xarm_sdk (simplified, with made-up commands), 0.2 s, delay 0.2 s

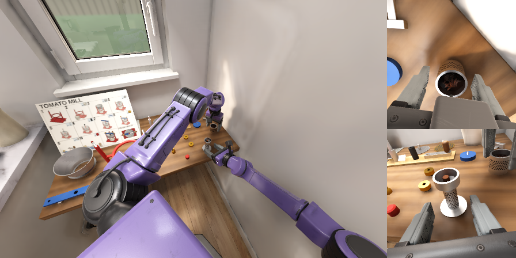R 497 286 36, 20 90 -37, 97 -22 0, 60. L 650 385 37, 7 0 -100, 13 -99 1, 72. Head 43 44. Camera 110 56 623, 52 49 -70, 69 -73 0
right.set_servo_cartesian([496.5, 285.9, 36.2, -179.5, -68.0, 76.7])
right.set_gripper_position(543)
left.set_servo_cartesian([650.4, 384.9, 37.4, 179.6, -4.2, 7.5])
left.set_gripper_position(649)
head.move(43.3, 44.5)

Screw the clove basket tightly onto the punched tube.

right.set_servo_cartesian([496.5, 286.1, 36.1, -179.5, -68.0, 76.7])
left.set_servo_cartesian([650.1, 383.5, 38.2, 180.2, -0.2, 12.6])
